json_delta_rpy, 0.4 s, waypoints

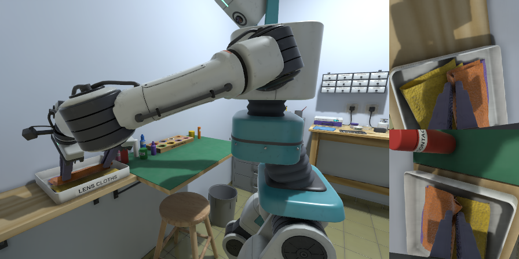R 625 82 53, 53 1 -85, -81 31 -50, 8. L 674 212 54, 47 -18 -87, 81 -31 50, 7. Base. Camera 71 628 336, 31 -93 -21, -95 -31 -1

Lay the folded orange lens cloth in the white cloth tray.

{"right": {"position": {"x": 0.4, "y": -0.2, "z": 0.3}, "rotation": {"roll": 0.0, "pitch": -0.1, "yaw": 0.0}, "grip": 0.20}, "left": {"position": {"x": -0.1, "y": 0.0, "z": 0.0}, "rotation": {"roll": 0.1, "pitch": 0.0, "yaw": 0.0}, "grip": 0.20}}
